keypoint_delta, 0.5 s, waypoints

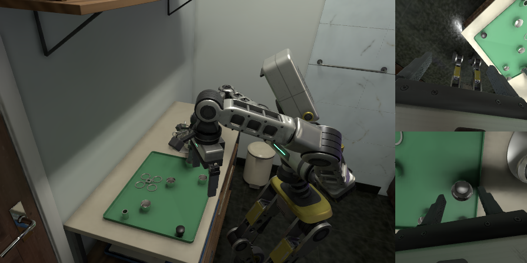R 1 790 1077, -14 99 1, 5 0 100, 65. L 38 467 540, 0 100 0, -33 0 95, 110. Base. Camera 869, 2 52 86, 100 -5 0

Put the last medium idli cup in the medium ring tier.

R501538501501500499501500499 B500500500
